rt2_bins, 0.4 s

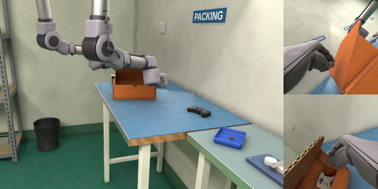R 459 -139 107, 44 82 -36, 88 -47 0, 0, tips 14 38 124, 21 51 124, 5 52 125, -12 43 56, -28 40 51. L 417 34 129, 27 -75 -60, -19 57 -80, 0, tips 15 -44 123, 21 -54 125, 5 -51 125, -12 -41 60, -27 -38 55. Base. Camera -531 -857 377, 75 60 -28, 64 -77 4

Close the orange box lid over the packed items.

0 128 128 128 128 128 128 255 128 128 128 128 128 128 128 128 128 128 128 128 128 128 128 135 124 127 128 129 126 255 128 128 128 128 128 128 128 128 128 128 128 128 128 128 128 128 128 128
